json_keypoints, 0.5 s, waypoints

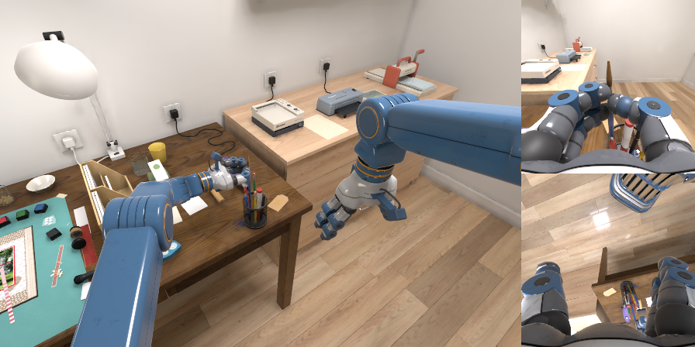R 478 -100 327, 0 0 -100, -41 91 0, 115, tips 0 -72 116, 15 70 117, -15 70 117. L 743 195 206, 67 -74 -4, -74 -67 6, 0, tips 0 11 108, 15 -7 111, -15 -8 111. Camera 65 16 747, 77 15 -62, 19 -98 0
{"right": {"points": [477.9, -99.7, 446.6, 505.7, -161.4, 326.8, 450.0, -38.9, 326.4], "thumb": [0.0, -71.7, 115.7], "index": [15.3, 70.5, 117.4], "middle": [-15.3, 70.5, 117.4]}, "left": {"points": [662.8, 283.7, 210.6, 735.7, 187.9, 206.2, 750.5, 201.3, 205.0], "thumb": [0.0, 10.6, 107.6], "index": [15.0, -7.1, 111.1], "middle": [-15.2, -8.2, 111.5]}}

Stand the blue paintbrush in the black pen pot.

{"right": {"points": [478.1, -99.6, 446.4, 505.8, -161.3, 326.6, 450.1, -38.8, 326.2]}, "left": {"points": [662.9, 283.6, 188.3, 735.8, 187.9, 183.9, 750.6, 201.3, 182.6], "thumb": [0.0, 8.6, 106.2], "index": [15.0, -4.5, 109.3], "middle": [-15.2, -5.8, 110.6]}}
